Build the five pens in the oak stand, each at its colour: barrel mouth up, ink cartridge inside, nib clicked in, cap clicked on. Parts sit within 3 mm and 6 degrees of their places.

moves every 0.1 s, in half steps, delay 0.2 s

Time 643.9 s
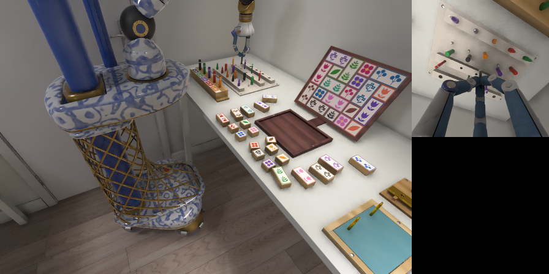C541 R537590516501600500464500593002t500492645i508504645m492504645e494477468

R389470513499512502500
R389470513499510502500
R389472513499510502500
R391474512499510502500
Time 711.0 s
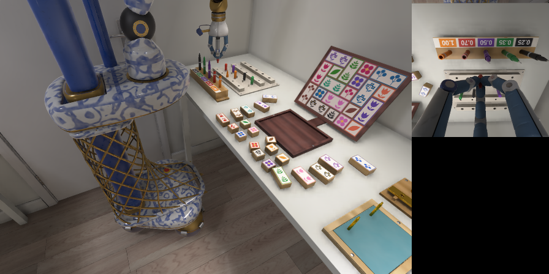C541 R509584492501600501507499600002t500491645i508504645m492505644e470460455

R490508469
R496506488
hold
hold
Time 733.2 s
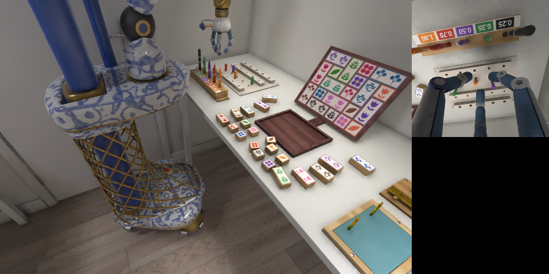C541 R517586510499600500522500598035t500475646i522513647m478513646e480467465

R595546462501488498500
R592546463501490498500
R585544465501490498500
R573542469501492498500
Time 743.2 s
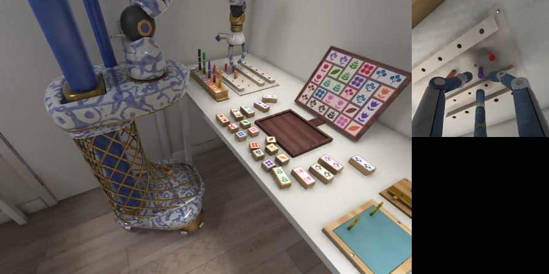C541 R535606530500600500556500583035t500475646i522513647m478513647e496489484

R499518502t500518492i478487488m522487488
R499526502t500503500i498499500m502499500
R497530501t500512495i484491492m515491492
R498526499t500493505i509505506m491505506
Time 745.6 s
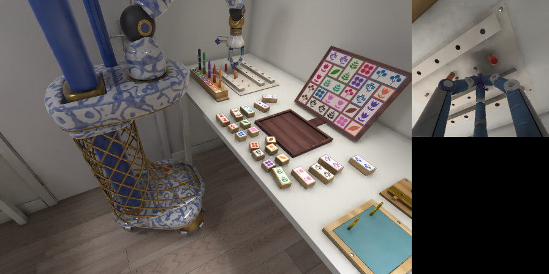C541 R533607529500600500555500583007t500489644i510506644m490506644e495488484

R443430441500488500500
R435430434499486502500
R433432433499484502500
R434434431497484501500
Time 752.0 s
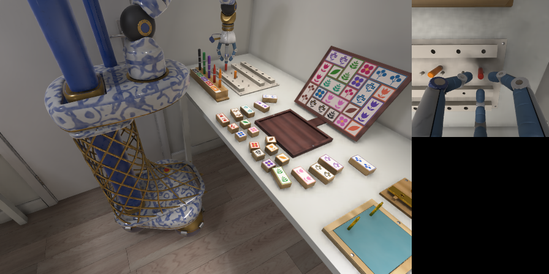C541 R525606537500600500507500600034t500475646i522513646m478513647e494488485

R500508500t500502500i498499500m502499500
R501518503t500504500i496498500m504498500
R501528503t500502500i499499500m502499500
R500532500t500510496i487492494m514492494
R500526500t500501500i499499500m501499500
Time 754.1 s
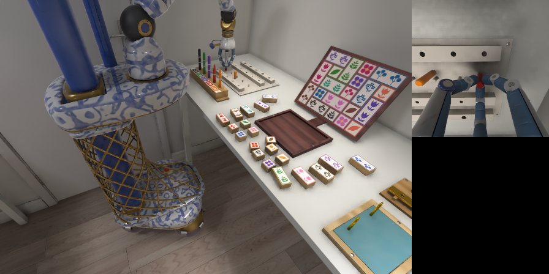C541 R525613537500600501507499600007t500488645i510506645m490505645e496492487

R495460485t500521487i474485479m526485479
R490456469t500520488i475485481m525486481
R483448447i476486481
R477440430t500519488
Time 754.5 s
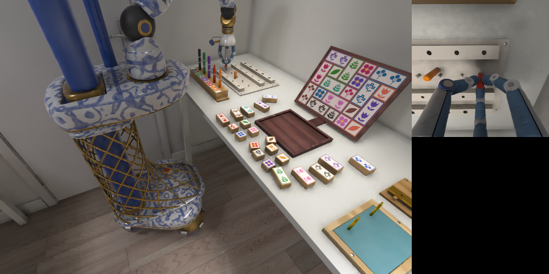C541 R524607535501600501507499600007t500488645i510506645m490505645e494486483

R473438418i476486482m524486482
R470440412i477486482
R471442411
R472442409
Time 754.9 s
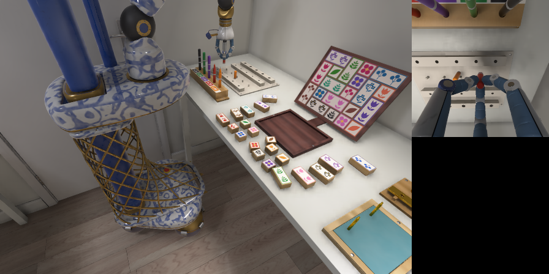C541 R519595520501600501507499600007t500488645i510506645m490505645e486472470

R469446410
R470448408
R471454411
R473460418
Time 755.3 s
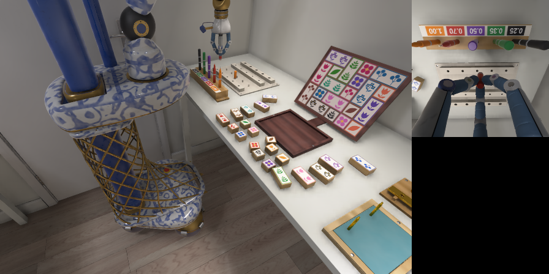C541 R514584504501600501507499600007t500488645i510506645m490505645e476464460

R478474437
R485488454
R492496474
R499498491497500501500
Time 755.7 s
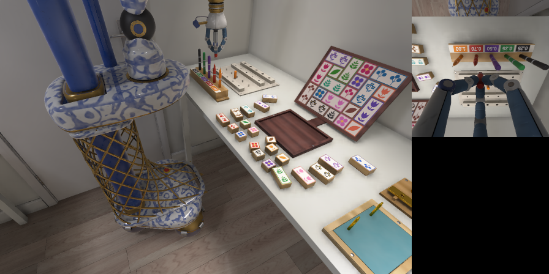C541 R507576486501600501507499600007t500488645i510506645m490505645e461457449

R500500500
hold
R500502500t500523485i472484477m528484477
R500512500t500534473i461478458m539478458
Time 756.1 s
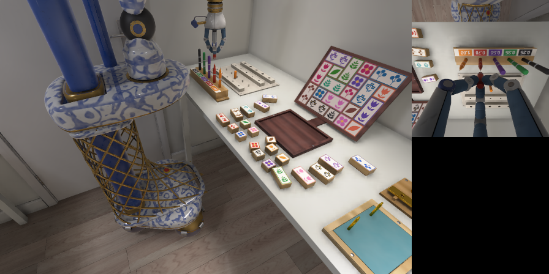C541 R507576484500600500507500600007t500488645i510506645m490505645e460457449

R500526500t500535471i460477454m540477454
R500534500
R500534500
R500532500
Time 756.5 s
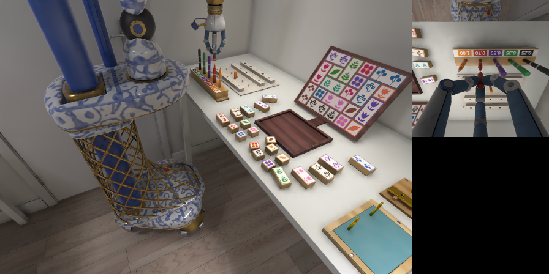C541 R507580484500600500507500600006t500489644i510506644m490506644e464458450

R500530500
R498526499
R500522500
R500520500
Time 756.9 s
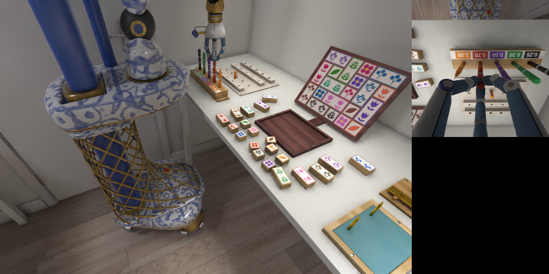C541 R507586484500600500507500600006t500490644i510506644m490506644e469460452

R500518500
R498522499
R500524500
R501524498
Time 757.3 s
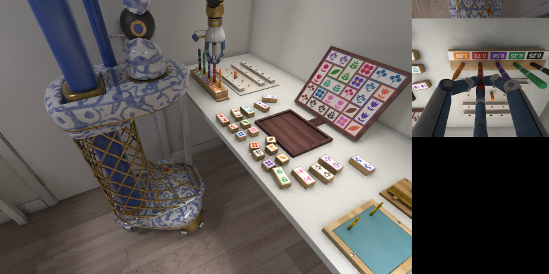C541 R507589484500600500507500600006t500490643i510507644m490506644e471460453

R501522498
R499512497
R499502497
R498492499
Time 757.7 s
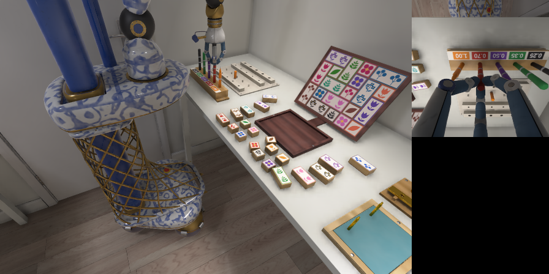C541 R507589485501600501507499600006t500490643i509507644m490506644e471460453

R498484499
R500484500
hold
R500498500
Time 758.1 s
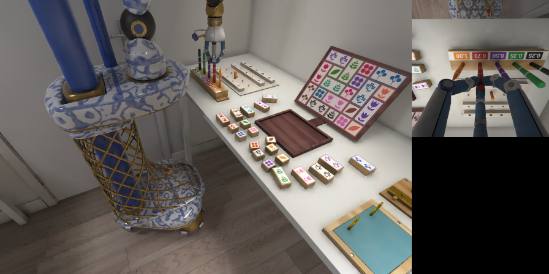C541 R507587484500600500507500600006t500490643i509506644m490506644e469460452

hold
Rt500527481i467480469m534480468
R500508500t500510495i487492492m514492492
R500516500t500499500i499500500m500500501
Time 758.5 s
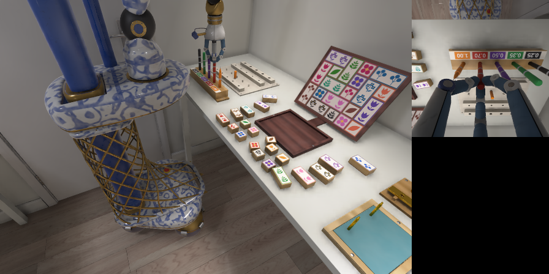C541 R507586484500600500507500600006t500490643i510506644m490506644e469459452

R500512500i500501500m499500500
Rt500499499i501501499m499501499
Rt500499499i501501499m499501499
Rt500494500i505503500m495503500
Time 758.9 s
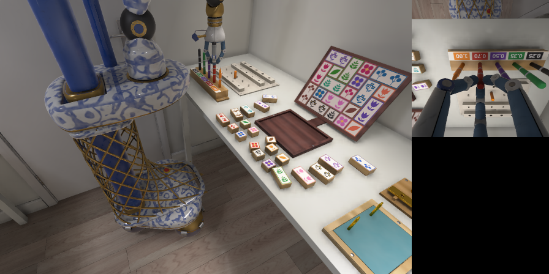C541 R506588484500600500507500600011t500487644i512508645m488507645e470460452

Rt500488502i510505501m490505501
R500496500i510505502m490505501
R500482500i506503502m494503501
R502468501t500498501
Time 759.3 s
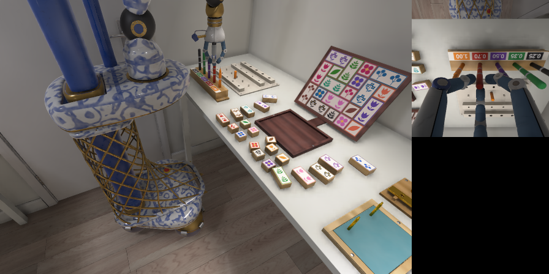C541 R506588484500600500507500600029t500477645i519512645m481511646e470460452

R510464508t500499501
R520468520
R541488540
R557510555i501500500
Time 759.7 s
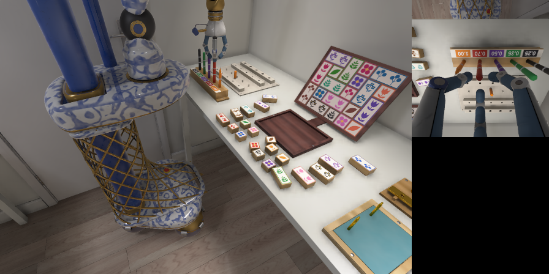C541 R509581486500600500507500600034t500475647i522513647m478512646e467459451

R567530563
R568544565
R566556564
R563562561
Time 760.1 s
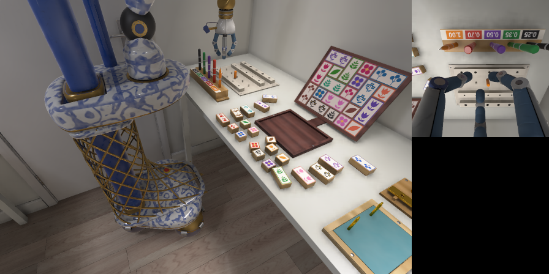C541 R521586499499600500507500600035t500474647i522513647m478512646e481466458

R555566554
R546566544
R530558530
R516544514
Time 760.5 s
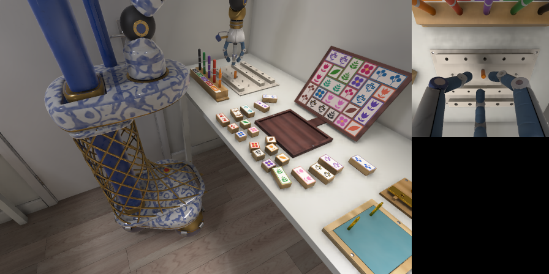C541 R533600510499600499507501600035t500475647i522513647m478512646e495479468

R507524505
hold
hold
hold
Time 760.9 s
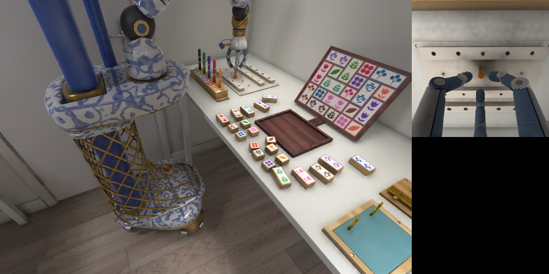C541 R535606512500600500507500600035t500475647i522513647m478512646e499483471

R499508502t500505500i495497500m503498501
R499518502
R499528502t500502500i498499500m501499500
R500530500t500510496i487492494m513493494
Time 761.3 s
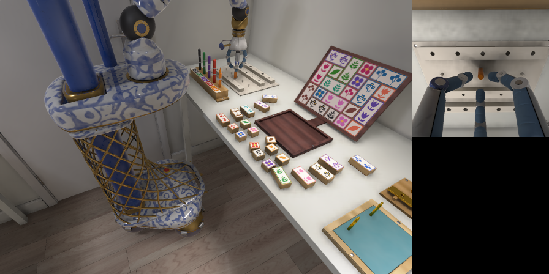C541 R535608512500600500507500600029t500478647i520511647m480511647e499484472

R500526500t500501500i499499500m502499500
R500516500
R500508500
hold
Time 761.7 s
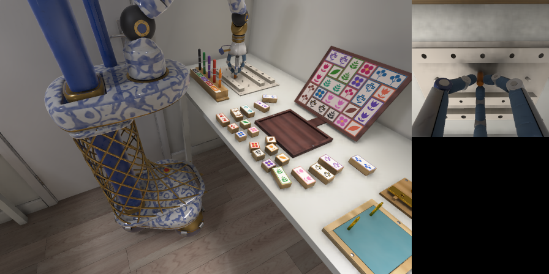C541 R535612512500600500507500600017t500483645i514508645m486508645e501487473

Rm499501500
hold
Rt500503500i497499500m503498500
Rt500505500i495497500m504497500
Rt500505500m504497500
Rt500504498i495497497m505497497
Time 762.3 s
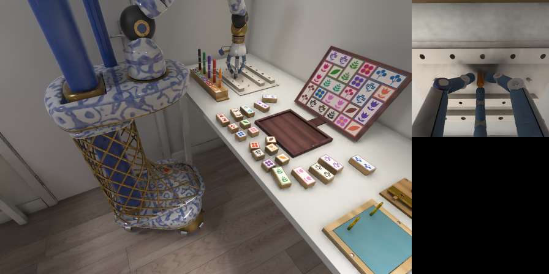C541 R535613512500600500507500600022t500481647i516509647m484510647e501488474

Rt500516492i479488487m521488487
Rt500503499i496498498m504498498
Rt500511495i486492493m514493493
Rt500522487i474485480m526486481
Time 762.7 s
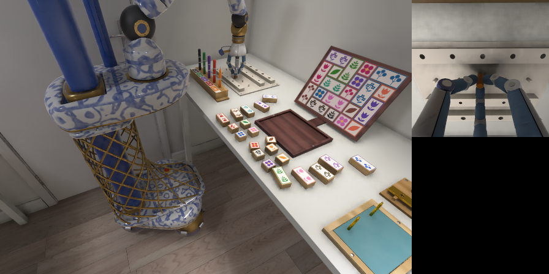C541 R535613512500600500507500600008t500487645i510506645m489506645e501487474

R500498500t500528481i468481471m532482472
R500484500t500524484i471483475m529483476
R497468497t500521487i474485479m526485480
R491458484t500519489i476486482m524486482
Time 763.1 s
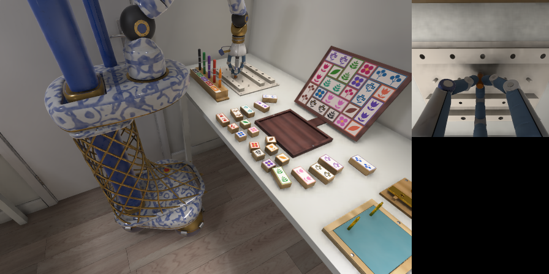C541 R535613512500600500507500600007t500488645i509505645m490506645e501487473

R484450469t500518490i477486483m523487484
R474440450t500517490i478487484m522487484
R463432433m521488485
R458430423t500516491i479488486m520488486
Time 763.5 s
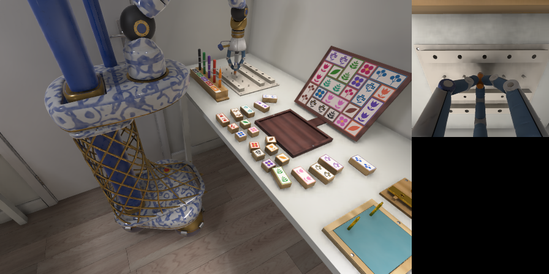C541 R533603508501600500507500600007t500488645i510506645m490506645e495478467

R457430420i480488486
R455432420m520489487
R454436417t500515491i481488486m519489487
R455442420
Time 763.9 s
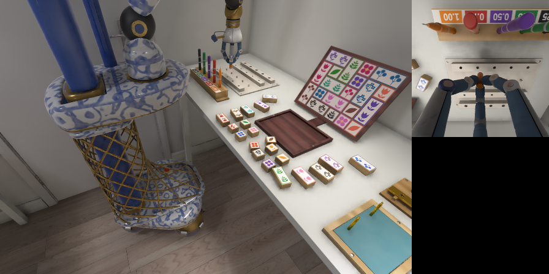C541 R525591494501600501507499600007t500488645i510506645m490506645e485468457

R459448425t500514492i481489487m518489488
R467464439t500515492
R476480455m519489487
R487492476
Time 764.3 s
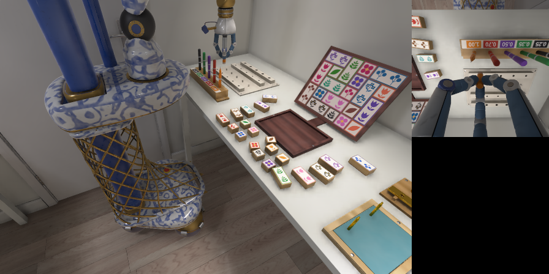C541 R515577476501600501507499600008t500488645i510505645m490505645e463457447

hold
hold
Rm518490488
R500502500t500518489i478487483m522488484
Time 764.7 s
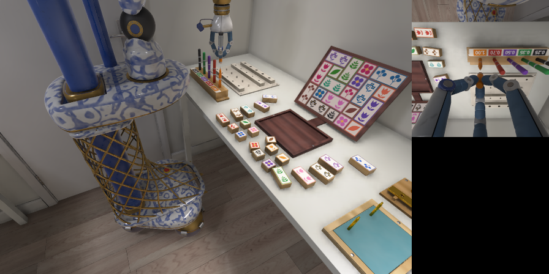C541 R513576472500600500507500600008t500487645i510506645m490505645e460457446

R500514500t500529479i467480468m533481469
R500526500t500533475i463478461m537479462
R500534500t500533474i462478459m538478460
R500534500t500534472i461477456m539477457
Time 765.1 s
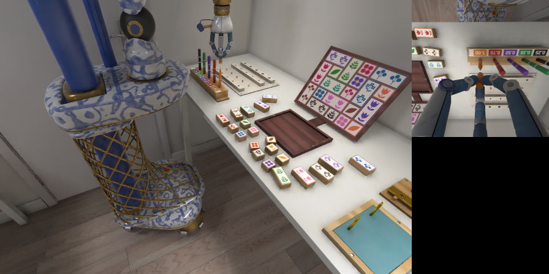C541 R513578472500600500507500600007t500488645i509505645m490505645e463457446

R499532502i460477454m540477455
R499530502t500535471i460476453m540477454
R500526500
R501522498
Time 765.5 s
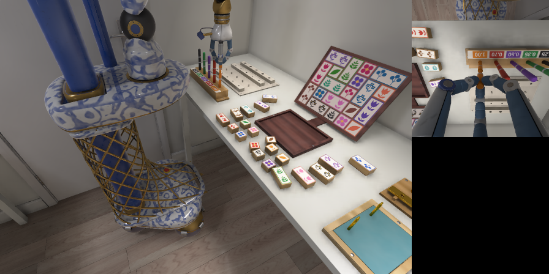C541 R512585472500600500507500600006t500489644i509506644m490506644e469459447

R500520500
R500518500
R500522500
R500524500
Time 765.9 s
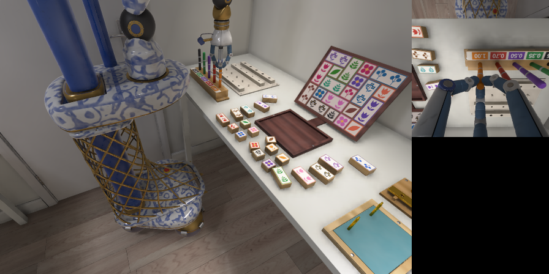C541 R513588472500600500507500600006t500489644i509506644m490506644e472460448

R498524499
R498522499
R498514499
R498502499
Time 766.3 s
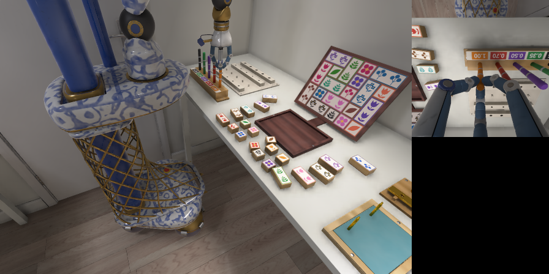C541 R513589472501600500507500600006t500490643i509506644m490506644e472460448

R500492500
R500484500
R500484500
hold
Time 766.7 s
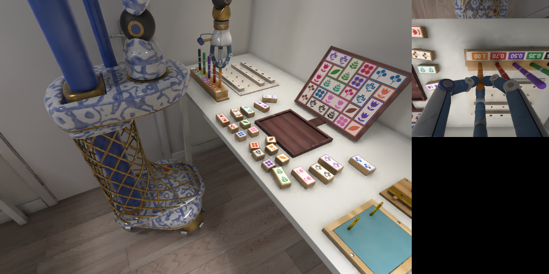C541 R513588472500600500507500600006t500489644i509506644m490506644e470460447

hold
hold
hold
R500508500t500524484i470482473m531482474
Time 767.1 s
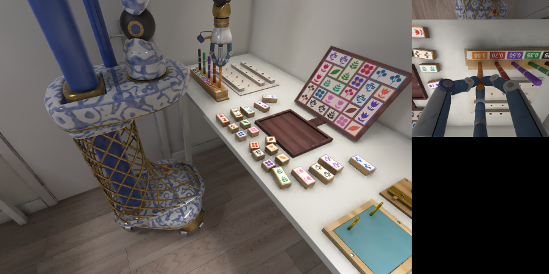C541 R512586472500600500507500600006t500489644i509506644m490506644e470459447

R500516500t500506497i491495496m509495496
Rt500499500i500500501m500500501
R500504500t500499500i501500500m499501500
Rt500499499i501501499m499501499
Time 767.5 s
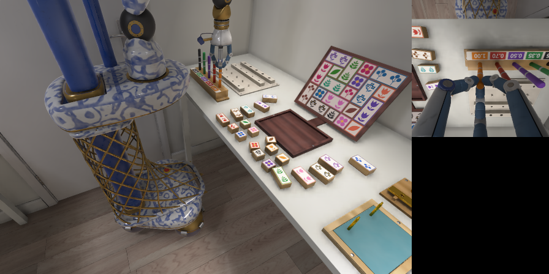C541 R513588472500600500507500600009t500488645i510507645m489506645e471460448

Rt500499499i501501499m499501499
R500500500t500492500i508504500m494504500
R500496500t500488502i511506501m490506501
R500482500
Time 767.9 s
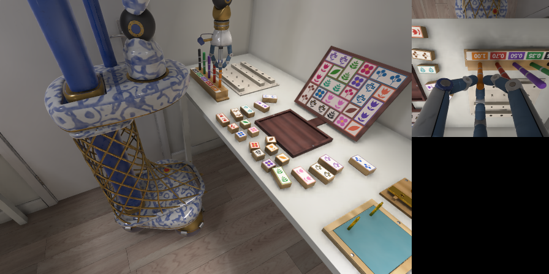C541 R513588472500600500507500600014t500485644i512508645m486508645e472460448

R500466500t500495502i506503501m495503501
R497444501
R495426507i501500501
R489420519
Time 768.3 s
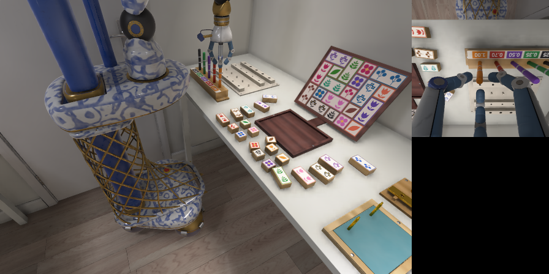C541 R512582472500600500507500600034t500475646i522513646m478513646e465458447

R483424530
R482444532
R486462527
R493482514
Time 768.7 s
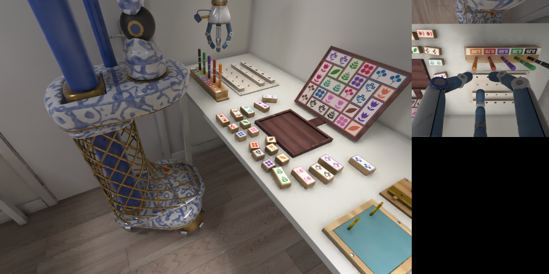C541 R510567478501600500507500600035t500475647i522513647m478513646e452455446

hold
R499500502
hold
hold
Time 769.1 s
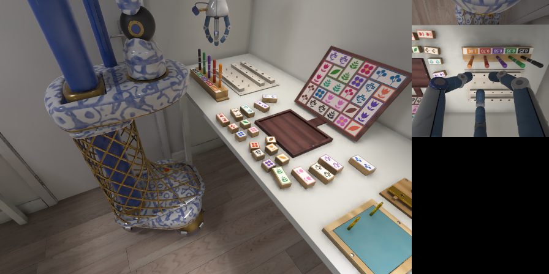C541 R509564479500600500507500600035t500475647i522513647m478513646e451455446

hold
hold
hold
hold
